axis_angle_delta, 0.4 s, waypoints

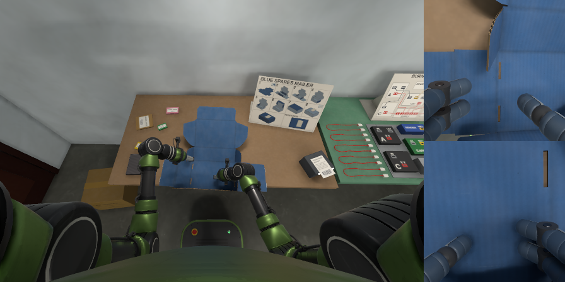R 392 -74 841, 17 -4 -98, -2 -100 3, 43, tips 0 -31 145, 12 29 147, -12 29 146. L 450 140 963, 23 -13 -96, -14 -98 10, 44, tips 0 31 146, 12 -30 146, -12 -30 147. Base. Head 0 60. Camera 95 -1 1771, 50 0 -87, 0 -100 0

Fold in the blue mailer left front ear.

right position: -0.3 0.0 -1.2; rotation: -0.93 0.35 0.11 1.3; gripper: 5.8; thumb: 0.0 -1.4 0.2; index: 0.0 0.0 0.0; middle: 0.0 0.3 0.1
left position: -1.6 -0.6 -0.6; rotation: 0.32 0.12 -0.94 13.8; gripper: 8.8; thumb: 0.0 2.5 0.0; index: 0.0 -2.5 0.0; middle: 0.0 -2.5 0.0
base: 0.0 0.0 0.0
